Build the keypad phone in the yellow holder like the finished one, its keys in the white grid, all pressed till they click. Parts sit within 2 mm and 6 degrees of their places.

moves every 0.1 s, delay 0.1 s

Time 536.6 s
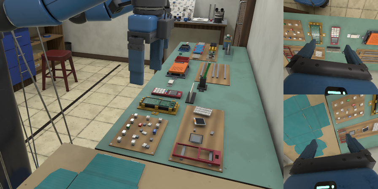C525 R506545373500600500541500591094e430511376 L520559481500600500541500591094e443521476

hold
B501503500
B502510501
B505521503
B507531504
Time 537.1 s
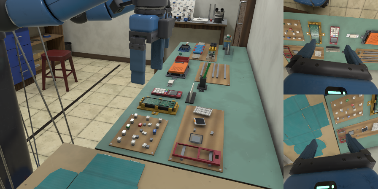C525 R508545375500600501541499591094e431511377 L522558482500600500540499591094e444521478

B509540505
B511548506
B513554507
B513557507
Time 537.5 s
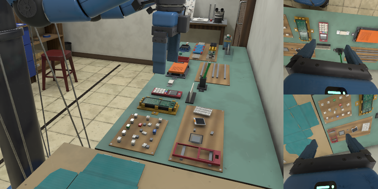C525 R521545393500600500539500592094e443511392 L533559501500600500539500592094e454521493

B513559507
B513560507
B514560508
B513558508
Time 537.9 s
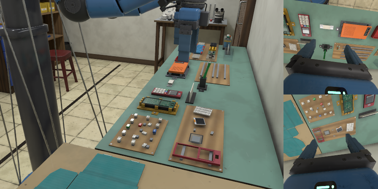C525 R538545418500600500537500593094e460511415 L548559526500600500537500593094e469521516

B512554507
B511548506
B510540505
B507532504
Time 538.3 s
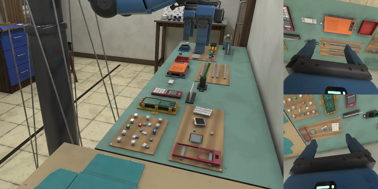C525 R553545442500600500535500594094e475510437 L561559550500600500535500594094e482521538

B505523503
B503513501
hold
hold
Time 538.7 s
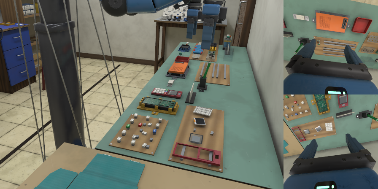C525 R559545450500600500535500594094e482510446 L565559558500600500534500594094e488521548

B500500500
R499503499e500504500 L499503499e500504500
R501511501e500511500 L501511501e500511500
R501519502e500518500 L501520502e500518500
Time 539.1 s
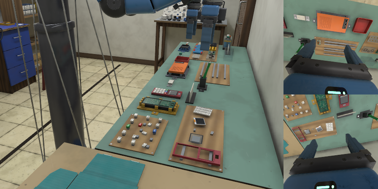C525 R558547448500600500535500594094e482511446 L564560557500600500534500594094e488522548

R501524502e499521500 L501524501e499521500
R500525500e499521500 L500525500e499521500
R499522499e499520500 L499522499e499520500
R499519499e500520500 L499518499e500520500
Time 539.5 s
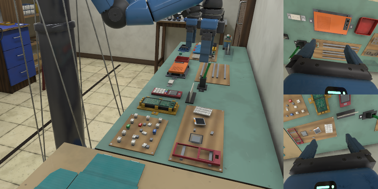C525 R558557449500600500535500594094e482520447 L565571558500600500534500594094e488531548

R499515500e501520500 L499514500e501520500
R500508500e502515500 L500509501e502516500
hold
hold
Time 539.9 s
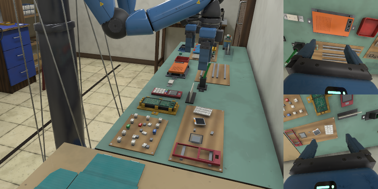C525 R558563449500600500535500594094e482528446 L565577557500600500534500594094e488539548

R499500500
L499500499
R499500500500500500468
R500506499
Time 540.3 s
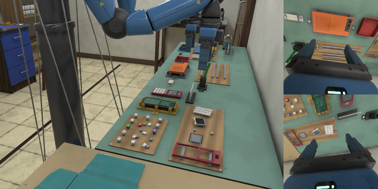C525 R558563449500600500535500594094e482528446 L565576557500600500534500594094e488539548

R501515498500501500500
R502524496500502500500
R502528495
R501530495500502500500
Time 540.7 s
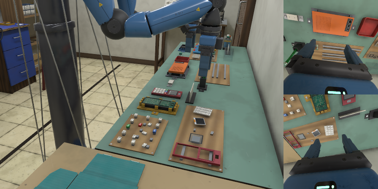C525 R559571448500600500536500593064e481529446 L565577557500600500534500594094e488539548

R501531495
R502531495500502499500
R502530495500502499500
R502530495500502500500
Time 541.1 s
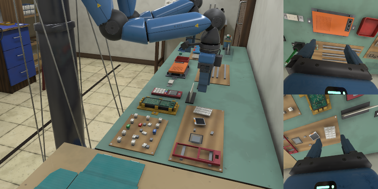C525 R560585446500600500539500592062e480529445 L565576557500600500534500594094e488539548

R502530495500502500500
R501527496
R500522497500501499500
R501515498
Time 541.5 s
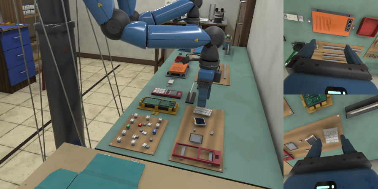C525 R560597444500600500541500591062e481529444 L565577557500600500534500594094e488539548

R501509499500501500500
R500504499
hold
hold
